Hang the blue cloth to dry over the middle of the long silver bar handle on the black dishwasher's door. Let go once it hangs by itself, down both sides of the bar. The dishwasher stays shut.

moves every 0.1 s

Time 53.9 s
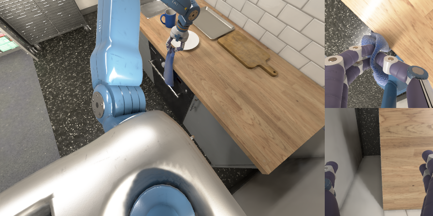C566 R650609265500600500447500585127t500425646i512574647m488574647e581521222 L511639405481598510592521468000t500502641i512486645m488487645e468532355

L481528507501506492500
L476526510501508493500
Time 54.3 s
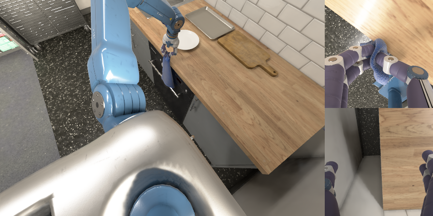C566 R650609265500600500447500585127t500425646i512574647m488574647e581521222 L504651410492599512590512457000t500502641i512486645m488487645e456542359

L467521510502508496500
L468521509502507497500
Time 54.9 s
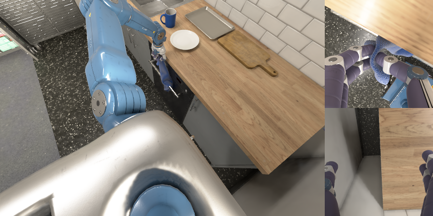C566 R650609265500600500447500585127t500425646i512574647m488574647e581521222 L490670419504598518584507446000t500502642i512486645m488487645e445556360

L475525503505500496500
L472522499504498496500
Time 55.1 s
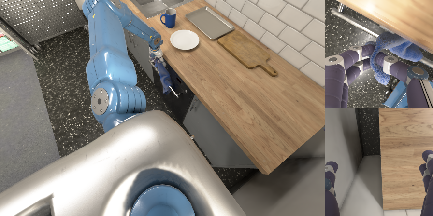C566 R650609265500600500447500585127t500425646i512574647m488574647e581521222 L487675421506598521584506446000t500502642i512486645m488487645e446559360

L469520490502496497500
L468519482500495499500
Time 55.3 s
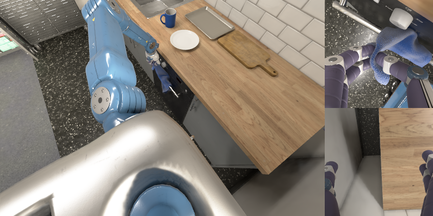C566 R650609265500600500447500585127t500425646i512574647m488574647e581521222 L479682420508597523586505449000t500502642i512486645m488487645e443562360

L470520475498495501500
L473522471498496502500
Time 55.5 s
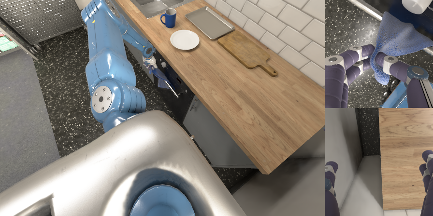C566 R650609265500600500447500585127t500425646i512574647m488574647e581521222 L474689415506598521588505452000t500502642i512486645m488487645e443565360

L478524470498496502500
L482524472499496501500
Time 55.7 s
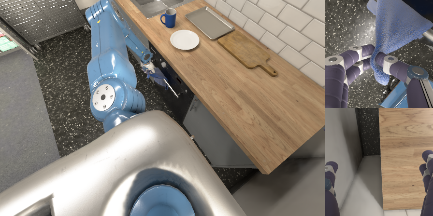C566 R650609265500600500447500585127t500425646i512574647m488574647e581521222 L471694412505598520588505454000t500502642i512486645m488487645e445566361

L488519478500497501500
L493512483
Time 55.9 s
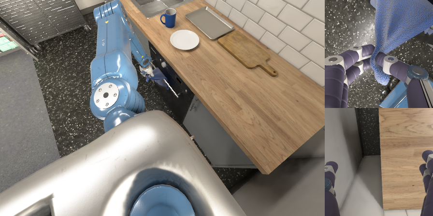C566 R650609265500600500447500585127t500425646i512574647m488574647e581521222 L468699408504598520590505456000t500502642i512486645m488487645e449568362

L495508486500499500500
L496507487
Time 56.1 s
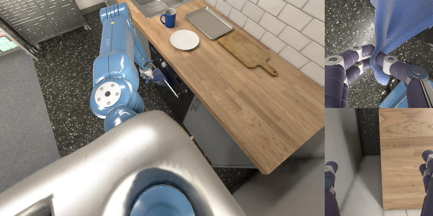C566 R650609265500600500447500585127t500425646i512574647m488574647e581521222 L467703406504598521590506456000t500502642i512486645m488487645e453570363

L496508489501498500500
L497505491e527509502
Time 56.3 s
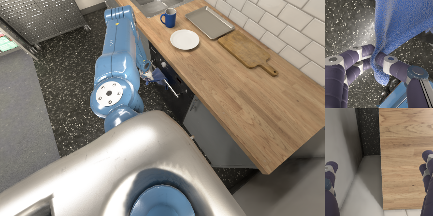C566 R650608265500600500447500585127t500425646i512574647m488574647e581521222 L467706405504598521590506458000t500502642i512486645m488487645e456571363

L498499493501499500500
hold
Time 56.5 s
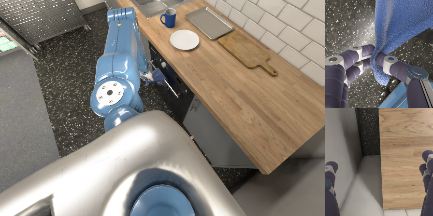C566 R650609265500600500447500585127t500425646i512574647m488574647e581521222 L467707404503598522590506458000t500502642i512486645m488487645e457573363

hold
hold
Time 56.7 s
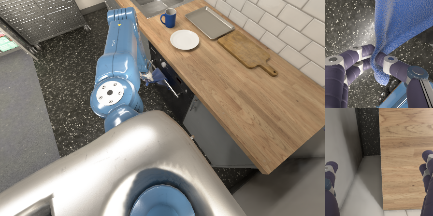C566 R650609265500600500447500585127t500425646i512574647m488574647e581521222 L467707404504597522590506458000t500502642i512486645m488487645e458573363

hold
hold
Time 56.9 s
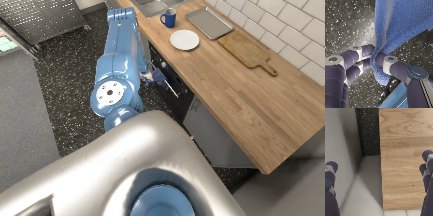C566 R650609265500600500447500585127t500425646i512574647m488574647e581521222 L467707404504597522590506458000t500502642i512486645m488487645e458573363

hold
hold
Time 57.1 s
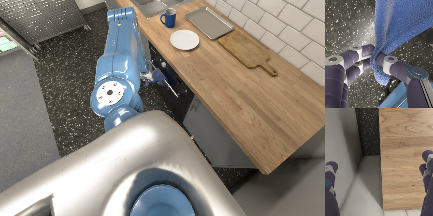C566 R650609265500600500447500585127t500425646i512574647m488574647e581521222 L467707404504598522591506458000t500502642i512486645m488487645e458573363

hold
hold
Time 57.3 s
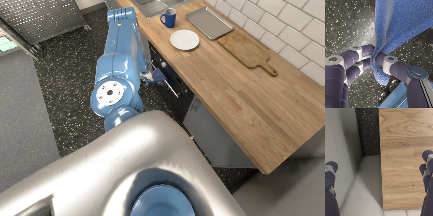C566 R650609265500600500447500585127t500425646i512574647m488574647e581521222 L467707404504597522591506458000t500502642i512486645m488487645e458573363

hold
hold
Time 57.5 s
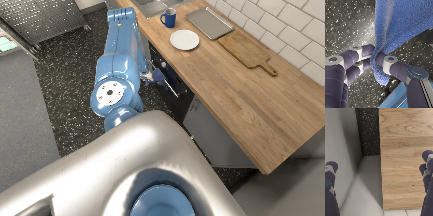C566 R650609265500600500447500585127t500425646i512574647m488574647e581521222 L467707404504597522591506458000t500502642i512486645m488487645e458573363

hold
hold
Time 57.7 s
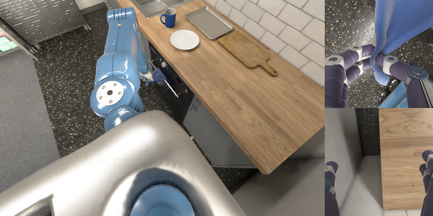C566 R650609265500600500447500585127t500425646i512574647m488574647e581521222 L467707404504598522591506458000t500502642i512486645m488487645e458573363

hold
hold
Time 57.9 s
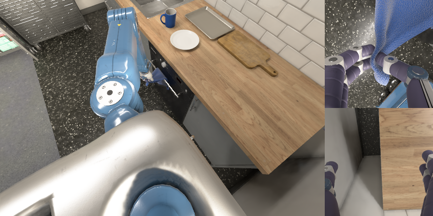C566 R650609265500600500447500585127t500425646i512574647m488574647e581521222 L467707404504597522591506458000t500502642i512486645m488487645e458573363

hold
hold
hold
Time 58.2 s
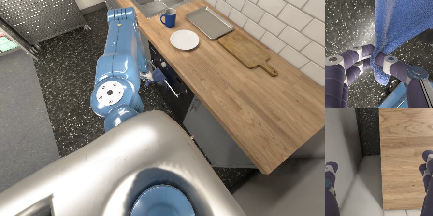C566 R650609265500600500447500585127t500425646i512574647m488574647e581521222 L467707404504598522591506458000t500502642i512486645m488487645e458573363

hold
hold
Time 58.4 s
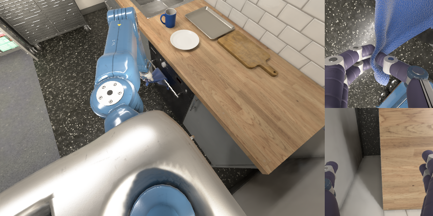C566 R650609265500600500447500585127t500425646i512574647m488574647e581521222 L467707404504598522591506458000t500502642i512486645m488487645e458573363

L499500495501499502500
L499507493502499503500
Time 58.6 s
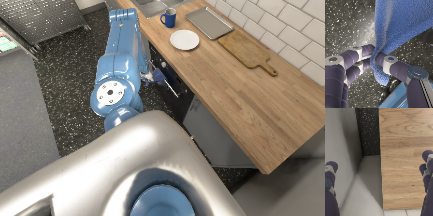C566 R650609265500600500447500585127t500425646i512574647m488574647e581521222 L467708404503597522591507458000t500502641i512486645m488487645e459573363

L500512492503500504500
L501516492503499503500
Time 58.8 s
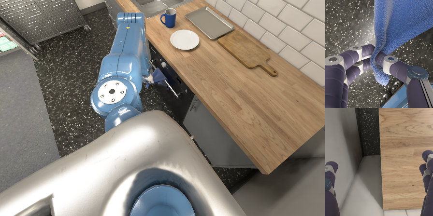C566 R650609265500600500447500585127t500425646i512574647m488574647e581521222 L467712402499597525590512459000t500502641i512486645m488487645e464576363

L503521492503499501500
L504526492503499499500
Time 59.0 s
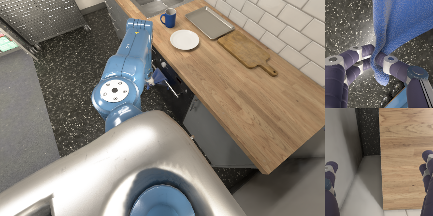C566 R650609265500600500447500585127t500425646i512574647m488574647e581521222 L468718401498596527591513460000t500502641i512486645m488487645e470581362

L508531492503499498500
L512534492503499497500
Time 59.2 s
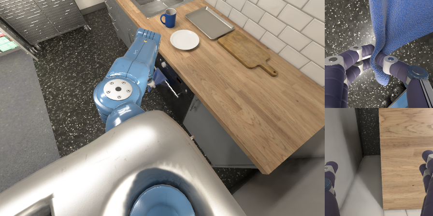C566 R650609265500600500447500585127t500425646i512574647m488574647e581521222 L470725400500596529591512461000t500502641i512486645m488487645e477590360

L515534493504499496500
L517531496505499495500
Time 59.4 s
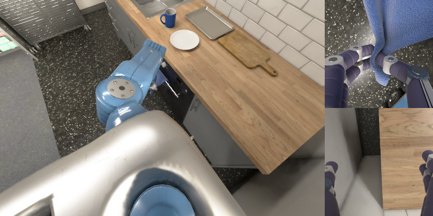C566 R650609265500600500447500585127t500425646i512574647m488574647e581521222 L473733400502595532592511461000t500502641i512486645m488487645e481599356

L518527498505499494500
L517522499505500494500
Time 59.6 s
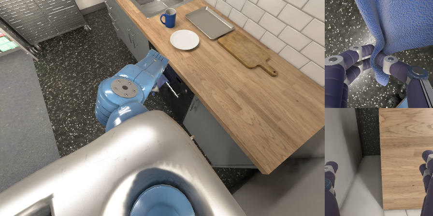C566 R650609265500600500447500585127t500425646i512574647m488574647e581521222 L477739401506593535592508462000t500502641i512486645m488487645e483608351

L511511499
hold
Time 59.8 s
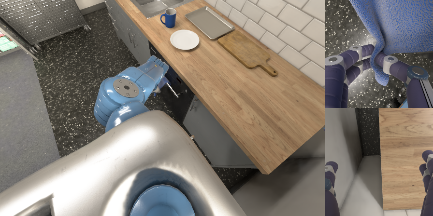C566 R650609265500600500447500585127t500425646i512574647m488574647e581521222 L480742402508593537592507462000t500502641i512486645m488487645e483614347

L500496496501500499500
hold
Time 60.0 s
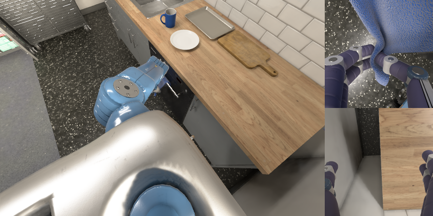C566 R650609265500600500447500585127t500425646i512574647m488574647e581521222 L480742402508592537592507462000t500502641i512486645m488487645e483614347

hold
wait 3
L500495495
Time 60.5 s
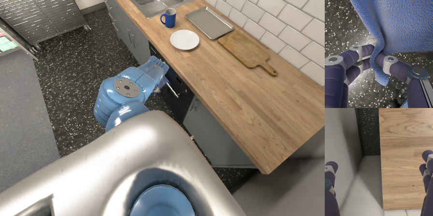C566 R650609265500600500447500585127t500425646i512574647m488574647e581521222 L479742402508592537592507462000t500502641i512486645m488487645e483614347

hold
hold
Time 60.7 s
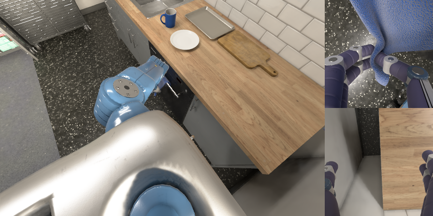C566 R650609265500600500447500585127t500425646i512574647m488574647e581521222 L480742402508592537592507462000t500502641i512486645m488487645e483614347

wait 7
Lt500487492i500514494m500514494
Lt500506501i500500499m500500499
Lt500523504i500488501m500488501
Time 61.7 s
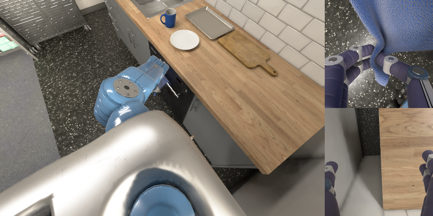C566 R650609265500600500447500585127t500425646i512574647m488574647e581521222 L480742402508592537592507462000t500503642i512486645m488487645e483614347

Lt500527504i500485501m500485501
Lt500526503i500485501m500485501
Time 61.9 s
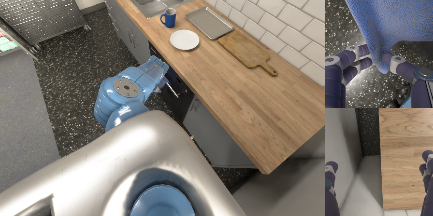C566 R650609265500600500447500585127t500425646i512574647m488574647e581521222 L480742402508592537592507462023t500519645i512479646m488479646e483614347

Lt500511501i500493501m500492501
Lt500503500m500497500
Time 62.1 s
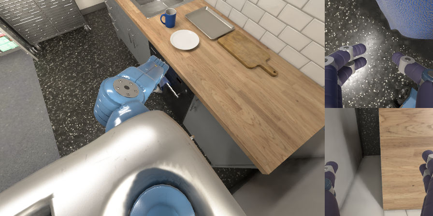C566 R650609265500600500447500585127t500425646i512574647m488574647e581521222 L480742402508592537592507462040t500530646i512472646m488473646e483614347

Lt500502500i500496500m500496500
L498495493
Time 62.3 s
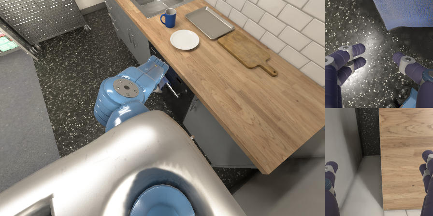C566 R650609265500600500447500585127t500425646i512574647m488574647e581521222 L480742402508592537592507462043t500531646i512471647m488471646e483614347

L497494491
L493490489
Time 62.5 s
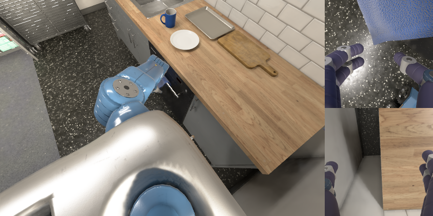C566 R650609265500600500447500585127t500425646i512574647m488574647e581521222 L479741401508592537592507462047t500532646i512468647m488469646e484613348

L488486487
L482481486501500500500
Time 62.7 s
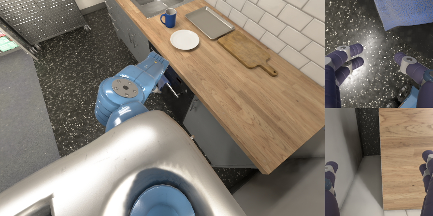C566 R650609265500600500447500585127t500425646i512574647m488574647e581521222 L477739399508592537592507462048t500533646i512468646m488468646e483609350

L478477484
L475474483501500500500
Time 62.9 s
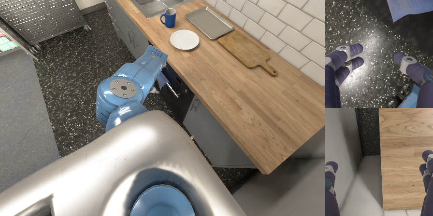C566 R650609265500600500447500585127t500425646i512574647m488574647e581521222 L472734396508592539592508462048t500533646i512468646m488468646e482603354

L474473482
L477475480
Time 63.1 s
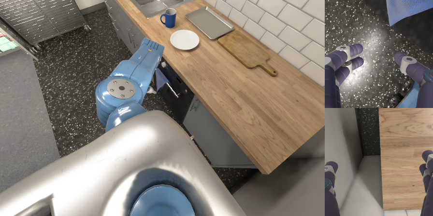C566 R650609265500600500447500585127t500425646i512574647m488574647e581521222 L467729392508592539592508462048t500533646i512468646m488468646e478597357

L482478480500500499500
L488484484
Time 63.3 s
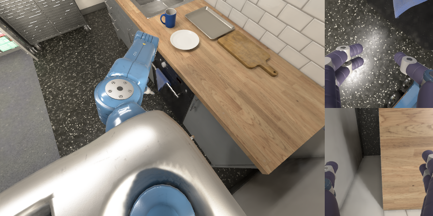C566 R650609265500600500447500585127t500425646i512574647m488574647e581521222 L464725389508592539592508462048t500533646i512468646m488468646e473592360

L492490488
L496495493
